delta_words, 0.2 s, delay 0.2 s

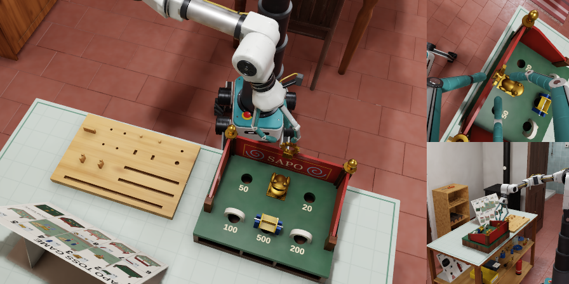R 213 995 643, 38 92 -11, -28 0 -96, 47, tips 0 -30 200, 26 15 199, -26 15 200. Base. Camera 1241, 2 85 53, 100 -2 0

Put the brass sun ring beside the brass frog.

R left 42 up 56 away 46 tipaway 0 open 2t500499500i501501500m499501500 B500500500
